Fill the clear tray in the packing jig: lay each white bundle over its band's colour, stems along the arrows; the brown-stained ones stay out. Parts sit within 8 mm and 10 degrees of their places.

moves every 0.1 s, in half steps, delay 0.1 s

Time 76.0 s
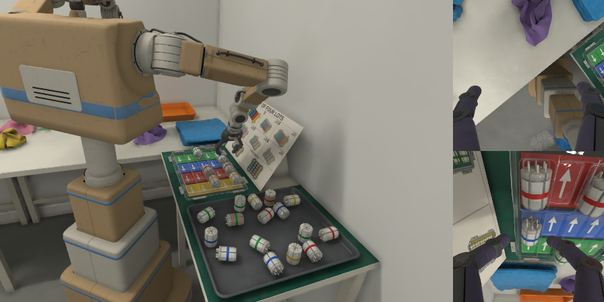C526 R511636515487594533408500461050t500466646i500533646e538538450 L377564568500600500595500469126t500575646i500426647e331489542

R561488396464494486500
R561494396464492484500
R560496394464492482500
R560498392462492482500
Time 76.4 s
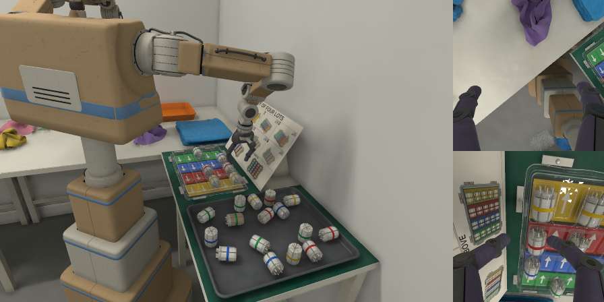C526 R526635489498600504410500456050t500466646i500533646e540534444 L377564568500600500595500469126t500575646i500426647e331489542

R558498395464494482500
R560498394464494482500
R562498392464494482500
R560498394465492480500
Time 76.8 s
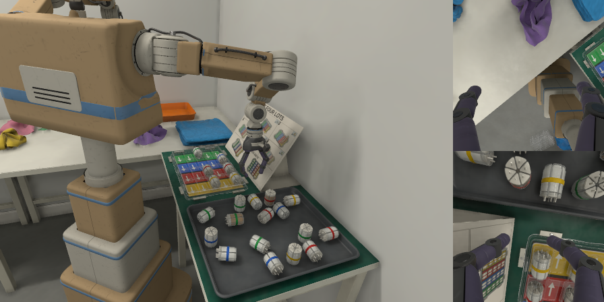C526 R538635468509598482412500452050t500466646i500533646e540533440 L377564568500600500595500469126t500575646i500426647e331489542

R559498397465492480500e500500502
R558498395465494480500e499504508
R561498396465494478500
R560500392465492478500
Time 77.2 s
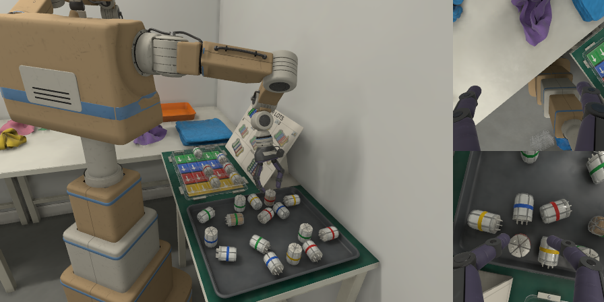C526 R551635446524588460415500448050t500466646i500533646e540534439 L377564568500600500595500469126t500575646i500426647e331489542

R560500392467492478500
R557498399469492479500
R548498412474494481500
R538498427478494484500
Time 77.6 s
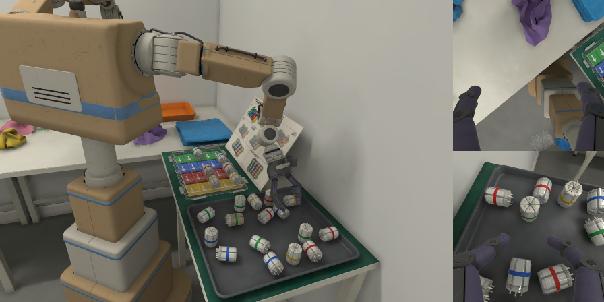C526 R565635422539572442417499444050t500466646i500533646e540538438 L377564568500600500595500469126t500575646i500426647e331489542

R526496449484496488500
R515496470491498493500
R506496485496498496500
hold
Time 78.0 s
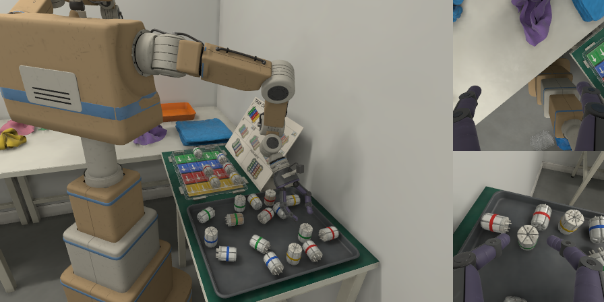C526 R568635417543566439418499442050t500466646i500533646e539540439 L377564568500600500595500469126t500575646i500426647e331489542

hold
hold
R500506496
R503518494
R505530489e493530509
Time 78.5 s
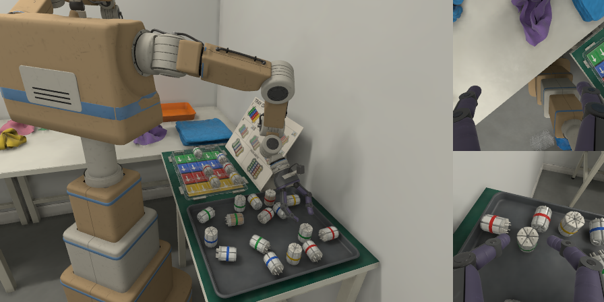C526 R569636416543566439418499442050t500466646i500533646e539541440 L377564568500600500595500469126t500575646i500426647e331489542

R507534487e492534503
R507532487e492530503
R503526492502500498500e493524505
R501516494
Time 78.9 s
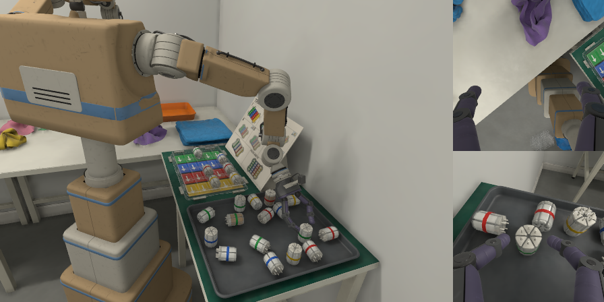C526 R571645414543566438418500442050t500466646i500533646e537548440 L377564568500600500595500469126t500575646i500426647e331489542

R500508496
hold
hold
hold
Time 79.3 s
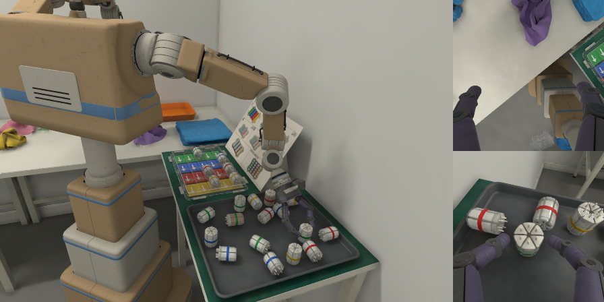C526 R571646413544566439418500442050t500466646i500533646e537549441 L377564568500600500595500469126t500575646i500426647e331489542

Rt500505500i500496500
hold
Rt500505500i500496500
Rt500505500i500496500
Rt500505500i500496500
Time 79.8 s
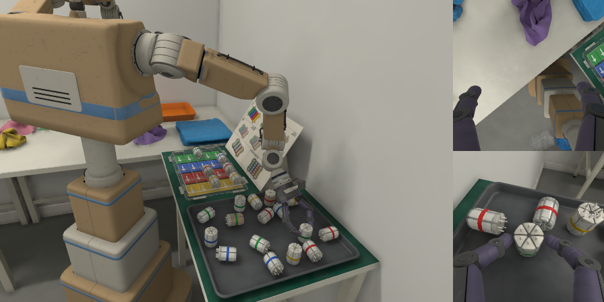C526 R571646413544566439418500442041t500472646i500529646e537549441 L377564568500600500595500469126t500575646i500426647e331489542

Rt500505500i500496500
Rt500501500i500499500
Rt500504498i500493498
Rt500509497i500485496
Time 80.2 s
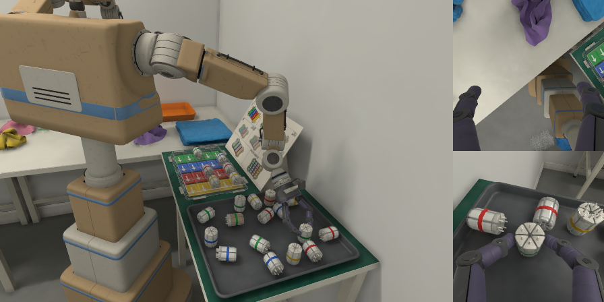C526 R571646413544566439418500442036t500475646i500527646e537549441 L377564568500600500595500469126t500575646i500426647e331489542

Rt500512496i500482494
R498486498i500483495
R498468498t500512497i500483495
R491442507502500502500
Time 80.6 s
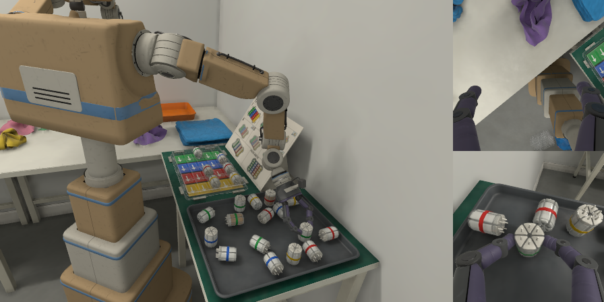C526 R571644413544566439418500442033t500476646i500526646e538546439 L377564568500600500595500469126t500575646i500426647e331489542

R483416524507502505500
R468416552513504509500t500512496
R451442582520506514500e506460499
R439468602522506518500e505464530
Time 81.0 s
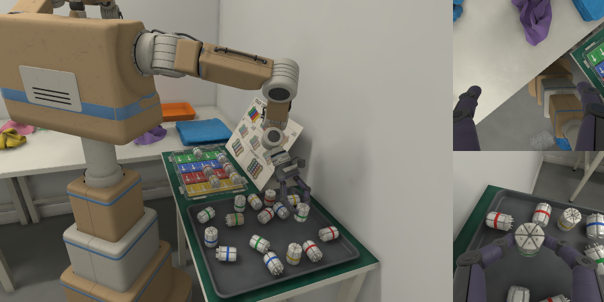C526 R563628427536577447417501444033t500476646i500526646e540535432 L377564568500600500595500469126t500575646i500426647e331489542

R436484610524506517500e503474542
R436490612526508517500
R434494610528508519500
R432496610528506519500
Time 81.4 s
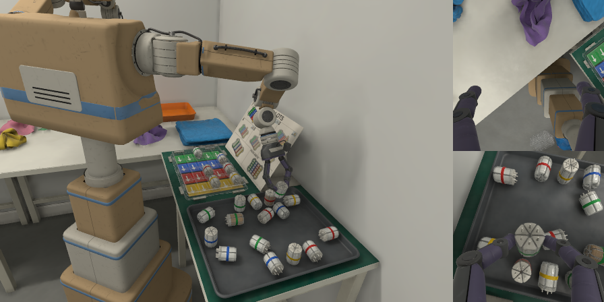C526 R551627449525588460415501448033t500476646i500526646e540531439 L377564568500600500595500469126t500575646i500426647e331489542

R432496610528506519500
R432496612530506519500
R434496610530506517500
R434496610530506517500
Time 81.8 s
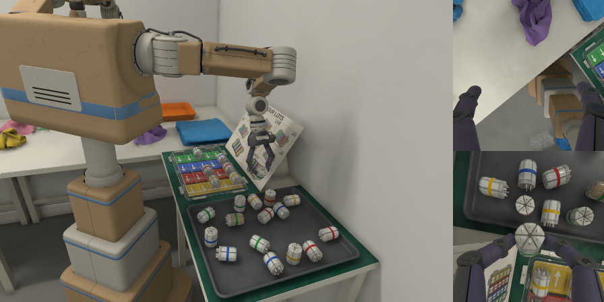C526 R535627477511598482412501452033t500476646i500526646e540530446 L377564568500600500595500469126t500575646i500426647e331489542

R434496610530506517500e492498539
R434496610530506517500e491500541
R434496608530506517500e490504537
R432496610532506516500
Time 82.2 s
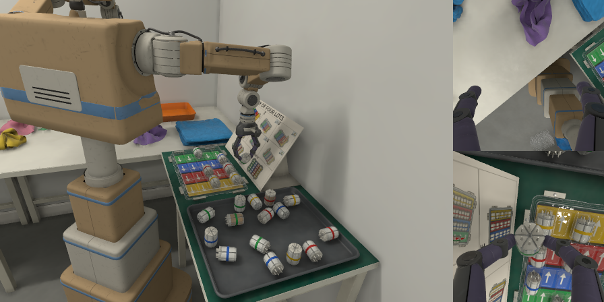C526 R523627498500600500410500456033t500476646i500526646e538530454 L377564568500600500595500469126t500575646i500426647e331489542

R434496610532506516500
R434498610532506514500
R434498610532506514500
R432502610532506514500
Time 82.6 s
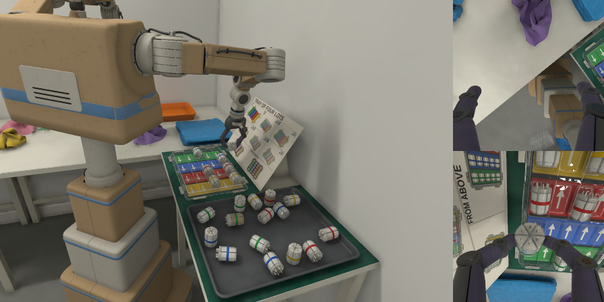C526 R507627527489596525408500460033t500476646i500526646e535534463 L377564568500600500595500469126t500575646i500426647e331489542

R436508606532506512500
R442518593529506511500
R454532574525504509500e472538535
R471538546517504506500e477534525
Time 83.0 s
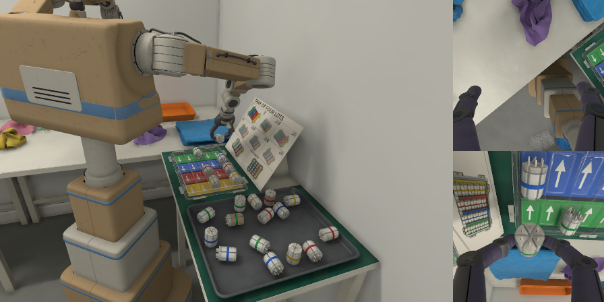C526 R496633546483589543407499463033t500476646i500526646e529542471 L377564568500600500595500469126t500575646i500426647e331489542

R486534520
R496522502
hold
hold
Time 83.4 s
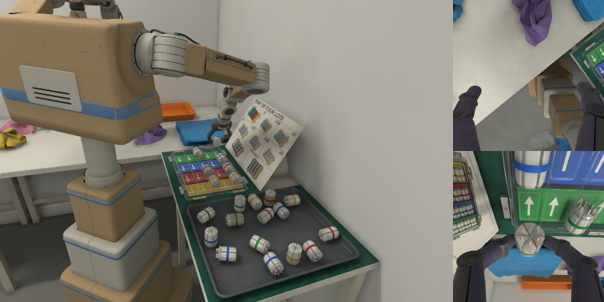C526 R495637547482588544407500464033t500476646i500526646e527546473 L377564568500600500595500469126t500575646i500426647e331489542

R500498496502500500500
R498498498
hold
R498502498
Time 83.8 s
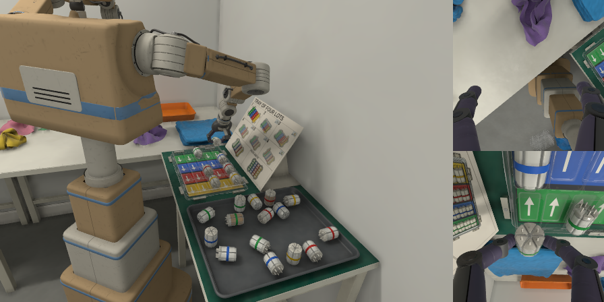C526 R495637547482588545407500464033t500476646i500526646e527546472 L377564568500600500595500469126t500575646i500426647e331489542

R500510498
R500522498
R500532498
R498532498
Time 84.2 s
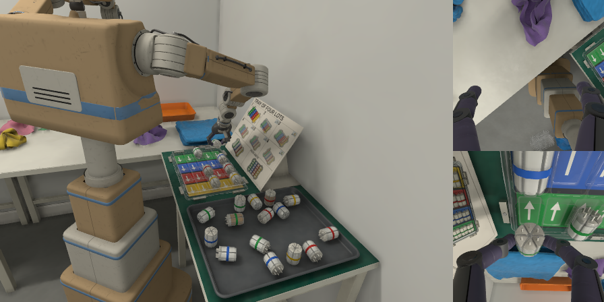C526 R495643547482588545407500464033t500476646i500526646e526549473 L377564568500600500595500469126t500575646i500426647e331489542

R498526496
R498516498
R500510498
R500504498
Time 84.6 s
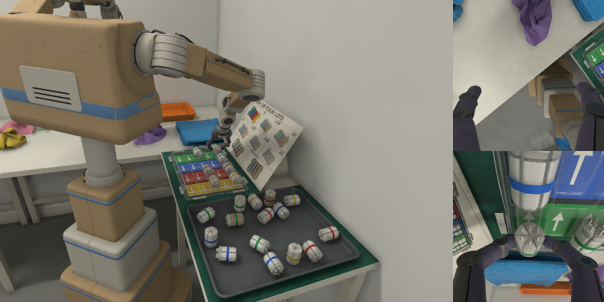C526 R495647547482588545407500464033t500476646i500526646e524552474 L377564568500600500595500469126t500575646i500426647e331489542

hold
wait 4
R500498496
hold
hold
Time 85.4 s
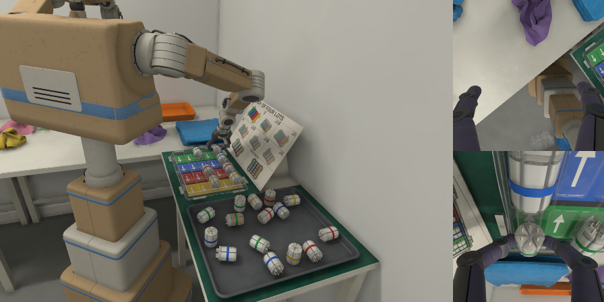C526 R496648547482587545407500464033t500476646i500526646e524552473 L377564568500600500595500469126t500575646i500426647e331489542

hold
Rt500506498i500491498
R500498496t500501500i500499500
R500496496t500498500i500502500
R498492496t500496500i500504500
R498474498t500488500i500510500
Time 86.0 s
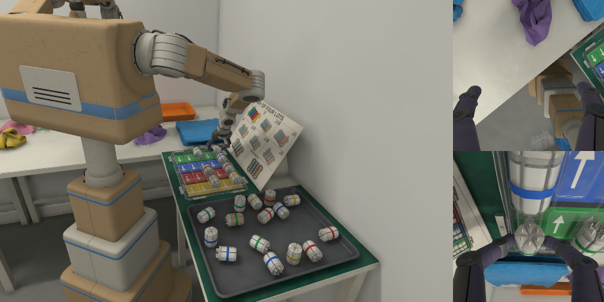C526 R496648547482588545407500464038t500473646i500528646e524552473 L377564568500600500595500469126t500575646i500426647e331489542

R501456494t500484500i500515500
R513436470498500498500t500488500i500510500
R525424441494500497500
R540450411491500495500t500499500
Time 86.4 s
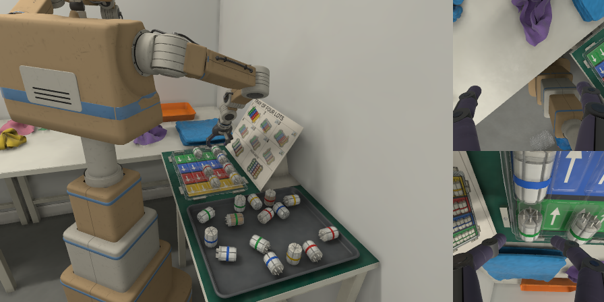C526 R498637543484588544407501464065t500459646i500540646e531544467 L377564568500600500595500469126t500575646i500426647e331489542

R550478390491500493500
R553494381491500493500e533474416
R556498377489500493500e526470414
R557498379489500493500e520476407
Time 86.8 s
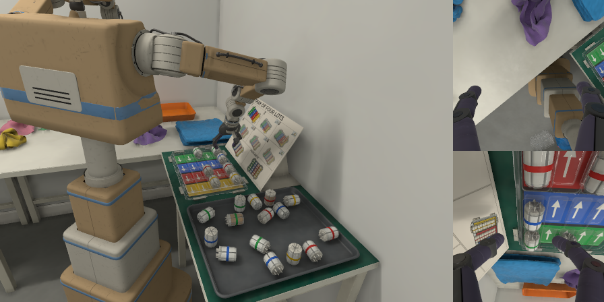C526 R509633519489591539407503465065t500458646i500540646e539537447 L377564568500600500595500469126t500575646i500426647e331489542

R559498381489500493500
R563498380489500491500
R563498386489502491500
R568498388489502493500
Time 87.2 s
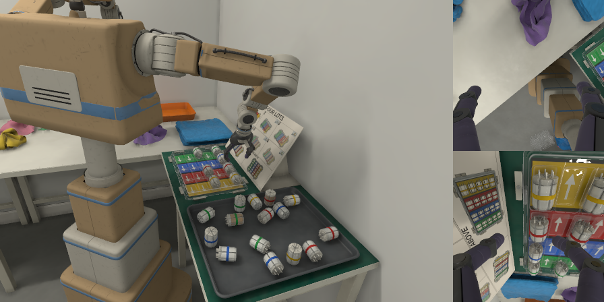C526 R524633490495595531407507465065t500459646i500541646e540533425 L377564568500600500595500469126t500575646i500426647e331489542

R572498387489500493500
R576496391489500491500
R578496394489500491500
R581496396491500491500
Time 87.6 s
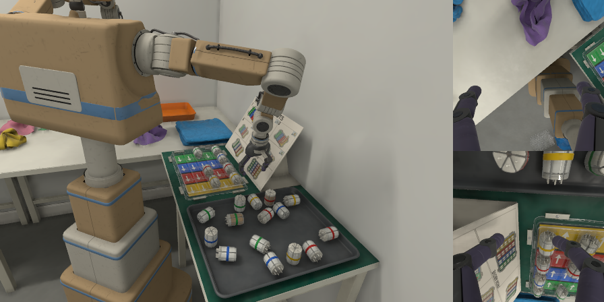C526 R541633466500597523407509464065t500459646i500541646e536527409 L377564568500600500595500469126t500575646i500426647e331489542

R583498398491500491500e483486456
R587498399489500491500e486492469
R588496405491500491500e490498481
R588496405491500491500
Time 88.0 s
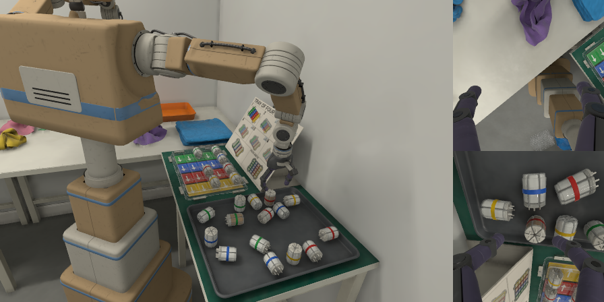C526 R561633444506598517408512463065t500459646i500541646e532525400 L377564568500600500595500469126t500575646i500426647e331489542

R588496407491500491500
R590496407489502491500
R590498409489502489500
R578500423491500491500
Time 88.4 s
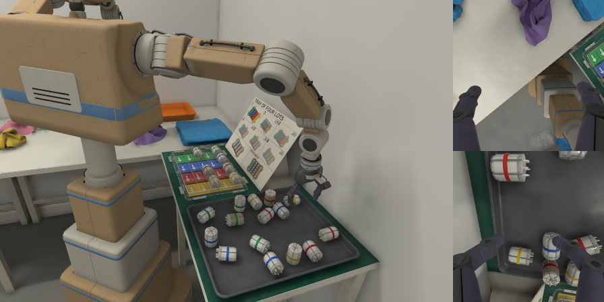C526 R578633426511599511408514463065t500459646i500541646e533525403 L377564568500600500595500469126t500575646i500426647e331489542

R563504434493500493500
R539510457495500494500
R518512480
R503506494
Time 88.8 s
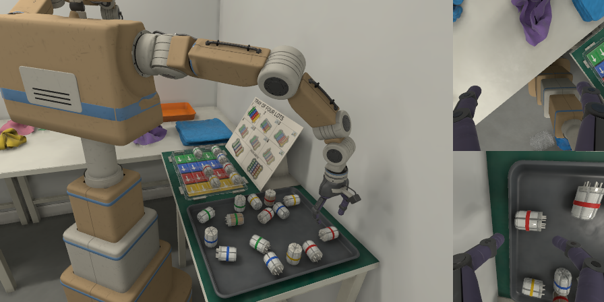C526 R590635414514599507409516462065t500459646i500541646e536529408 L377564568500600500595500469126t500575646i500426647e331489542

R500500498
R498498500500500498500
hold
hold
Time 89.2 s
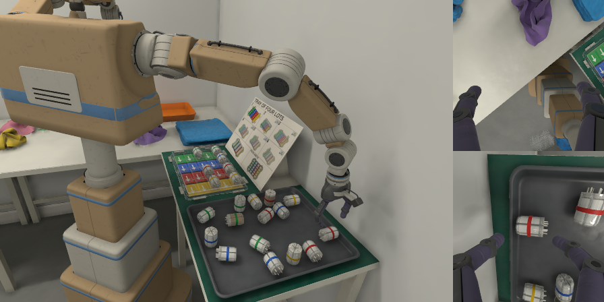C526 R591636414515599506409516462065t500459646i500541646e536529408 L377564568500600500595500469126t500575646i500426647e331489542

hold
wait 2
R496494500
hold
R496496498
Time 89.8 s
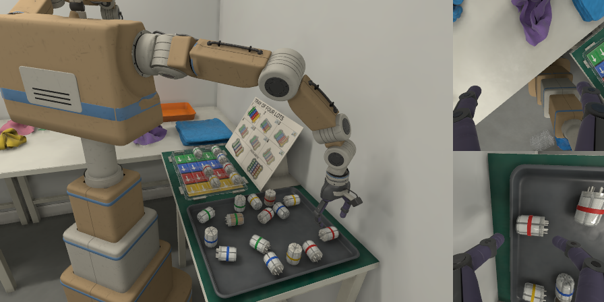C526 R591636414515599506409517462065t500459646i500541646e536529408 L377564568500600500595500469126t500575646i500426647e331489542

hold
hold
R498506498
R500518498
R502532500500498498500
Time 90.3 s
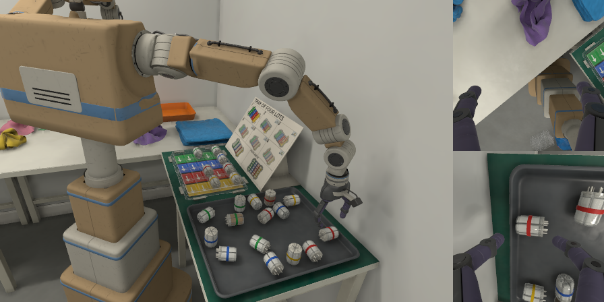C526 R591638414515599506409516462065t500459646i500541646e536530410 L377564568500600500595500469126t500575646i500426647e331489542

R500538502
R498536500
R496528498
R496518498
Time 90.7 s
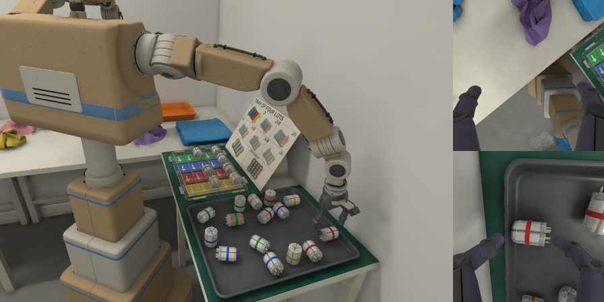C526 R591646414515599506409517461065t500459646i500541646e538537417 L377564568500600500595500469126t500575646i500426647e331489542

R496510498
hold
R498498500500500500500
R498496500
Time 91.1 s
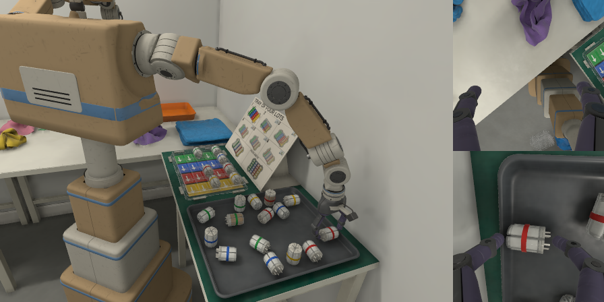C526 R591649414516599507409517461065t500459646i500541646e538539418 L377564568500600500595500469126t500575646i500426647e331489542

hold
Rt500505500i500495500
hold
Rt500505500i500495500
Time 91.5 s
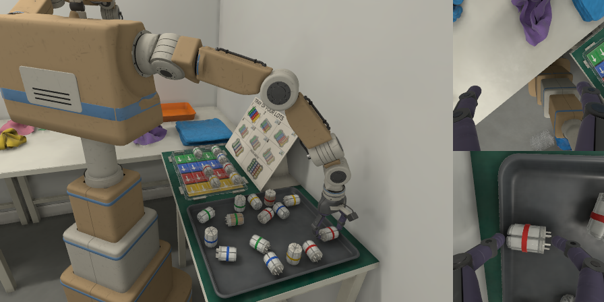C526 R591649414515599507409517461059t500462646i500537646e538540418 L377564568500600500595500469126t500575646i500426647e331489542

Rt500505500i500495500
Rt500505500i500495500
Rt500505500i500495500
Rt500505500i500495500
